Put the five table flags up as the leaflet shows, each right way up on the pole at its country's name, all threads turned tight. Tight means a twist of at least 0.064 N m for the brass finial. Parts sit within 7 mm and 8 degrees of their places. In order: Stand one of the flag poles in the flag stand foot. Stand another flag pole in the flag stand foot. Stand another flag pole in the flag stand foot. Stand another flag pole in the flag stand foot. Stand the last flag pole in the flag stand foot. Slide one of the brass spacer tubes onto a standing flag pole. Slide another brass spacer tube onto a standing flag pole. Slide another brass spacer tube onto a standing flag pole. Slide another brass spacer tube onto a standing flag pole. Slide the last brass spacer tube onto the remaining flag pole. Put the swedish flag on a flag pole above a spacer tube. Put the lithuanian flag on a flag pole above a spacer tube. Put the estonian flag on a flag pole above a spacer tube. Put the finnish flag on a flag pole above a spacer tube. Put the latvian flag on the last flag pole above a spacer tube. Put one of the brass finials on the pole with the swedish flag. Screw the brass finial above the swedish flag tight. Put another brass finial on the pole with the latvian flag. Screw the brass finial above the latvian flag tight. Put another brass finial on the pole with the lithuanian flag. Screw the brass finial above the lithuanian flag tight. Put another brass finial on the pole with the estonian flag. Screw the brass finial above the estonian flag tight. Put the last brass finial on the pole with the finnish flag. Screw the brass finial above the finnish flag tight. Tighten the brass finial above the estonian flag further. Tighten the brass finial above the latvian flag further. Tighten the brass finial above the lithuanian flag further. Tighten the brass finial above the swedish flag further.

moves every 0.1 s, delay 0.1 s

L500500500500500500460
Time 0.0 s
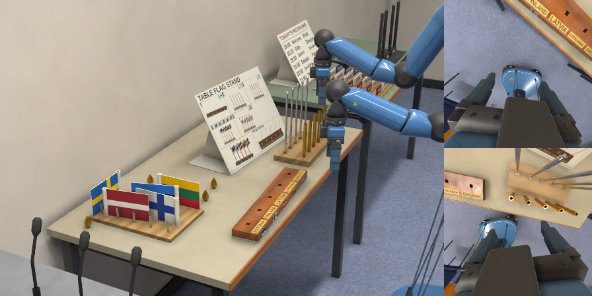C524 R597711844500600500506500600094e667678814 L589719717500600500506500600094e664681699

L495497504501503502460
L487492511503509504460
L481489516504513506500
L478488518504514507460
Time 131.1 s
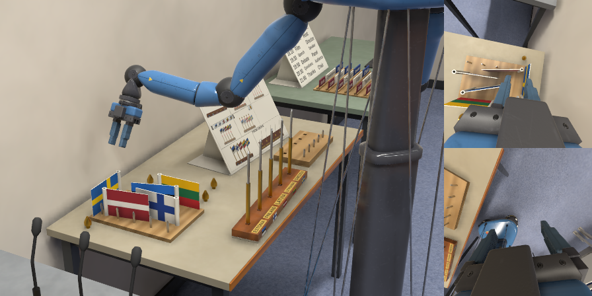C524 R677711873500600500597500524094e671678799 L416713744473587458413496549031e511669745

B501530469
B500526474
B500521479
B500516483
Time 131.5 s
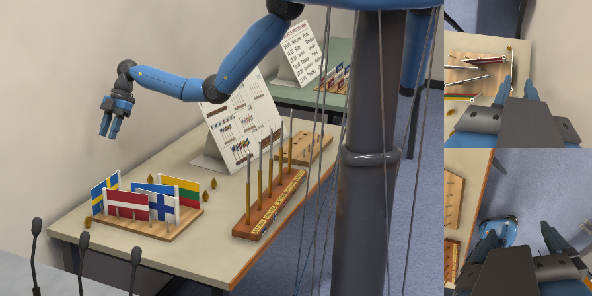C524 R678711865500600500599500515094e664678791 L406713760469586461418496556031e500669753

B500511489
B500506494
hold
hold
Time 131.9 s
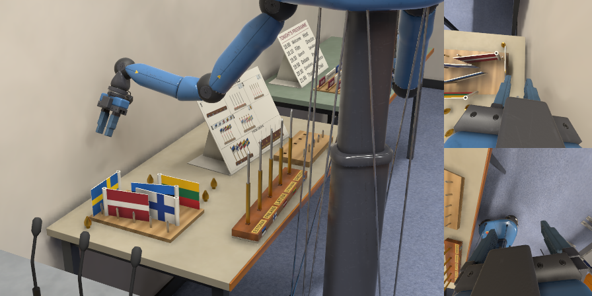C524 R678711862500600500599500512094e662678788 L403713765468586462419496559031e495669757

hold
hold
hold
hold
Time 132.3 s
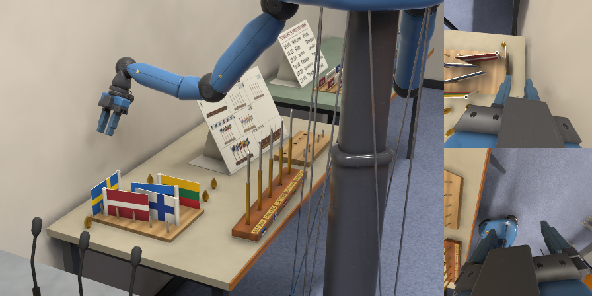C524 R679711862500600500599500512094e662678788 L403713765467586462419496559031e496669757

L502512499499501499500
L505524498499503499500
L508534497499505498500
L509540497498506498500
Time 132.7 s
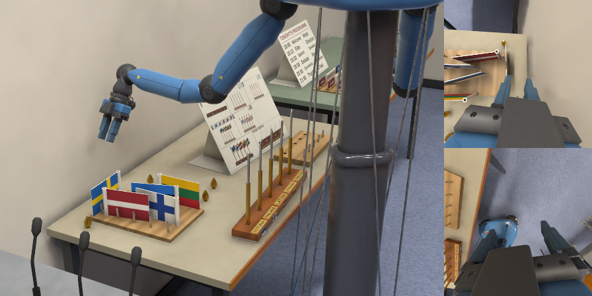C524 R679711862500600500599500512094e662678788 L404720765467586462421497561031e497670756

L509544497499506499500
L509542497500506499500
L508534498500506500500
L506525499501504500500
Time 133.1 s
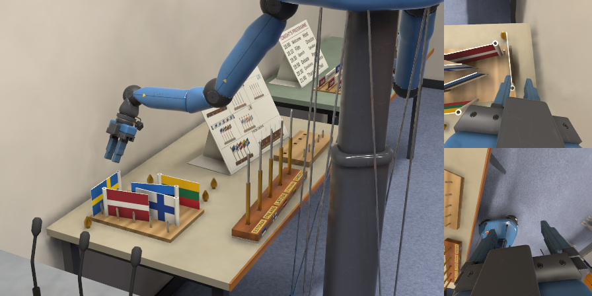C524 R679711862500600500599500512094e662678788 L408739763466587463427500568031e500673755

L503513499501502500500
hold
hold
hold
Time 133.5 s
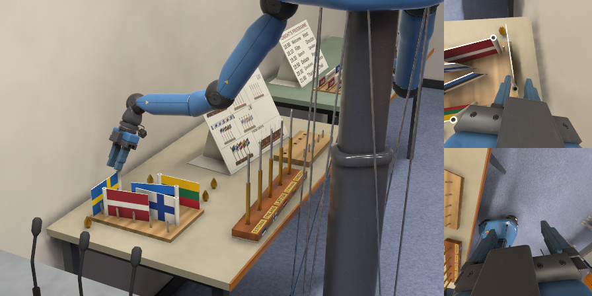C524 R679711862500600500599500512094e662678788 L409744763465587465429500570031e502674754

hold
hold
hold
L500499499
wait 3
L500511500
L501523501500501500500
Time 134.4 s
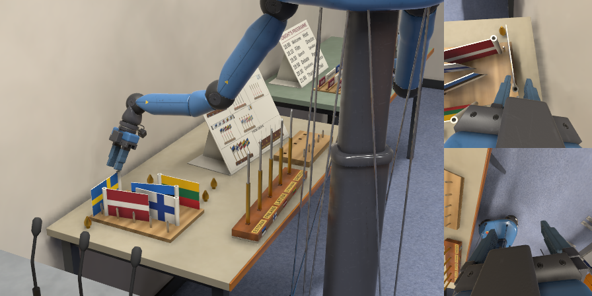C524 R679711862500600500599500512094e662678788 L409744763465587465429499570031e502674754

L501527501
L500525501
L500521500
L500514500
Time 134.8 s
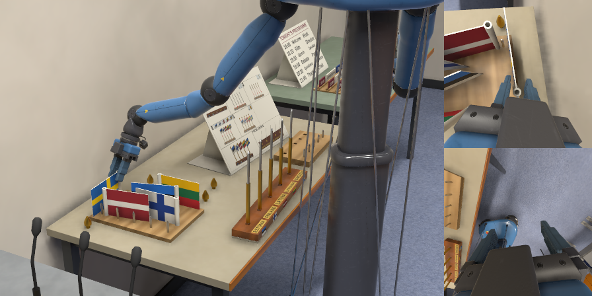C524 R679711862500600500599500512094e662678788 L410756763465587465429500571031e498672755

L501507500
hold
hold
L500500500500500500469
hold
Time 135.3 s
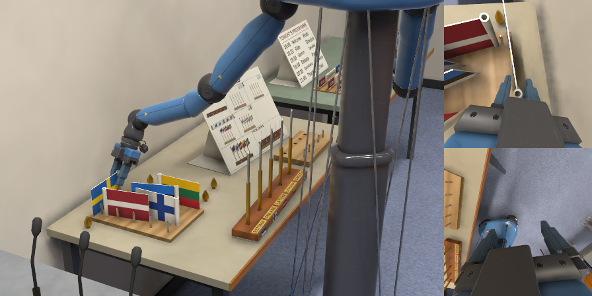C524 R679711862500600500599500512094e662678788 L410758763464587465430500571031e496670756

hold
hold
hold
hold
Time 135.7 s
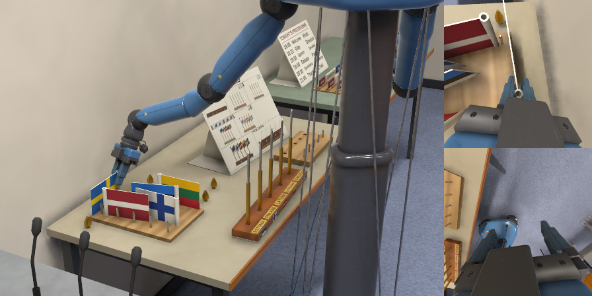C524 R679711862500600500599500512094e662678788 L410758763464587465430500571017e496669757

hold
hold
L500488499
L500476499
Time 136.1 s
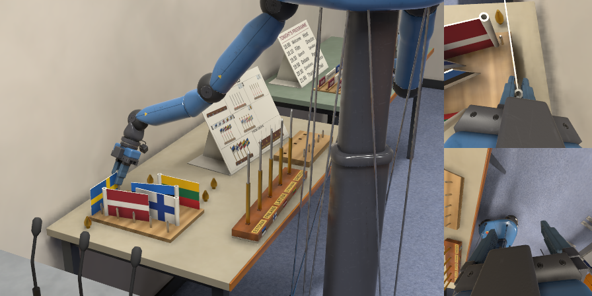C524 R679711862500600500599500512094e662678788 L410758763465587465430500571017e496669756

L500471499
L501470500
L502469501500501500500
L504468503500503500500
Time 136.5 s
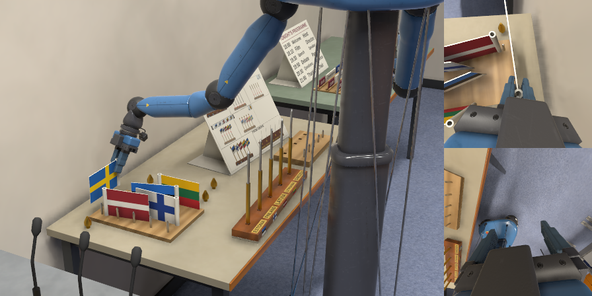C524 R679711862500600500599500512094e662678788 L410745763464587466430499571017e502674754

L515469511499507500500
L527471520499512499500
L537474524499514499500
L542476525500514499500
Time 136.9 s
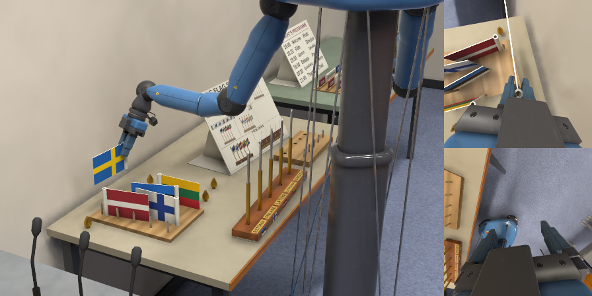C524 R678711862500600500599500512094e662678788 L418732769460587470440500580017e512679752

L544478525500514498500
L544479525499514498500
L544479525500514498500
L544479525500515498500
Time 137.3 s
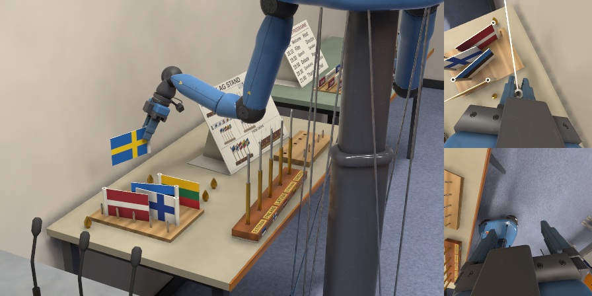C524 R679711862500600500599500512094e662678788 L438721780457588479458501591017e526684749

L544479525500516499500
L545479524501516499500
L546479524501516498500
L546479524500517498500
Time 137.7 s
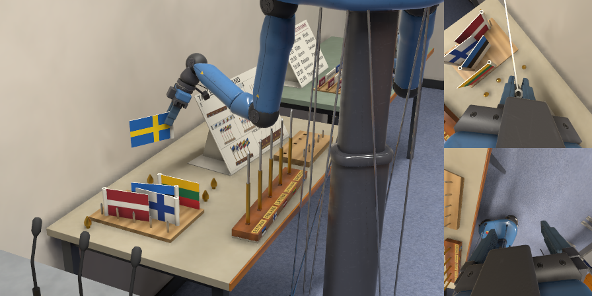C524 R679711862500600500599500512094e662678788 L455713790454588489478501598017e537687744

L545479525500517499500
L545480525501516499500
L546480524501516499500
L547481523501517499500
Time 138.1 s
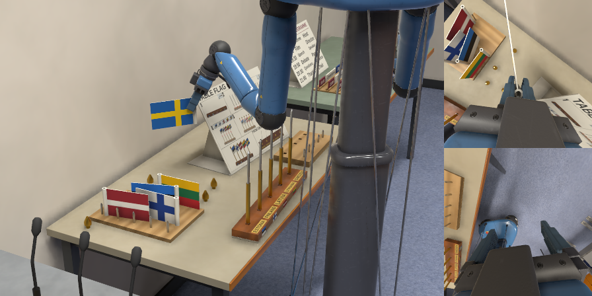C524 R679711862500600500599500512094e662678788 L477702802455589503506500600017e542687741

L548482523501518499500
L549484523502519499500
L550486522502520500500
L551488521502520500500
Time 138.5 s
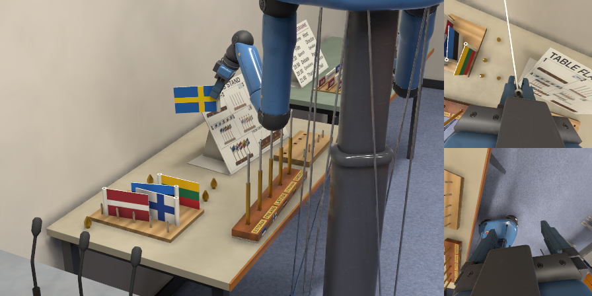C524 R679711862500600500599500512094e662678788 L499695812458589517533498594017e544687739

L552491519502521500500
L554493517502521501500
L555493514502521501500
L556494512501521500500
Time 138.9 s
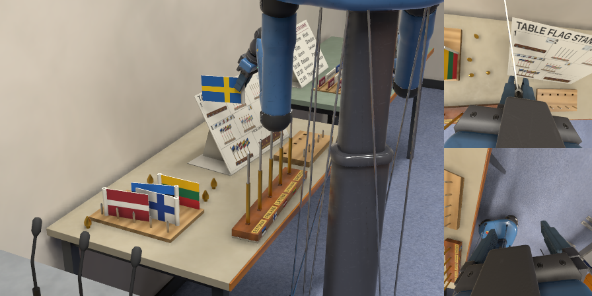C524 R679711862500600500599500512094e662678788 L522690819463588531561497579017e546687738

L557495509501521500500
L557496507501521500500
L558496504501521500500
L558495502501522500500
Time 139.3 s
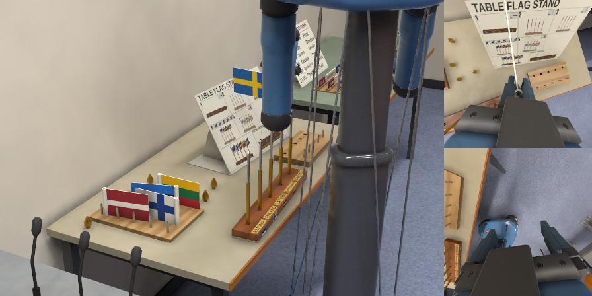C524 R679711862500600500599500512094e662678788 L546688822474587542582497556017e546687737

L558493500501523500500
L558492499501523500500
L558491497502524500500
L556491495502525500500
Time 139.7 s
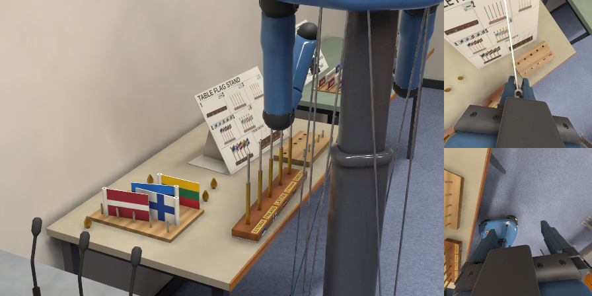C524 R679711862500600500599500512094e662678788 L571685822489586550597497525017e548687740

L547491494501522500500
L536492494501517500500
L521495497501510500500
hold
